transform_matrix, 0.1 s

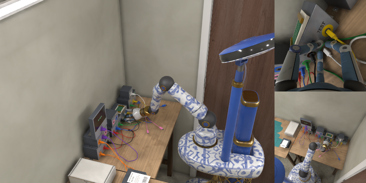R 647 -197 867, 88 -14 -46, -46 3 -89, 25, tips 0 -17 144, 20 12 147, -19 11 147. Base. Camera 140 1453 2189, 20 -82 -54, -98 -21 -4
matrix: -0.137 -0.462 0.876 0.647 -0.990 0.032 -0.139 -0.197 0.036 -0.886 -0.462 0.867; gripper: 0.025; thumb: 0.000 -0.017 0.144; index: 0.020 0.012 0.147; middle: -0.019 0.011 0.147
base: 0.000 0.000 0.000

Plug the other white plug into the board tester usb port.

matrix: -0.137 -0.457 0.879 0.647 -0.990 0.031 -0.139 -0.197 0.036 -0.889 -0.456 0.868; gripper: 0.035; thumb: 0.000 -0.034 0.150; middle: -0.018 0.010 0.147
